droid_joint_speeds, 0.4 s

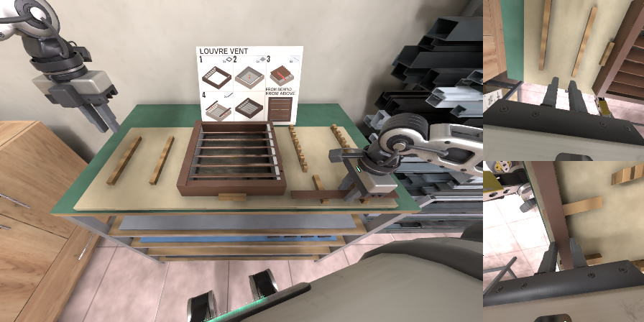R joints 110 104 -125 135 -104 82 140, 250 -372 44, 0 0 -100, 96 -28 0, 25. L joints 113 33 -112 78 -69 86 24, 522 194 200, 0 0 -100, -29 -96 0, 20. Torso joints 391. Base. Head -17 49. Camera 115 -23 442, 63 -19 -75, -29 -96 0

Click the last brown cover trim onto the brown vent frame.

[0.02, 0.02, 0.08, 0.02, 0.06, 0.08, -0.01, 1.00, 0.00, 0.00, 0.00, 0.00, 0.00, 0.00, 0.00, 0.82, 0.000, 0.000, 0.000, 0.000, 0.00, 0.00]
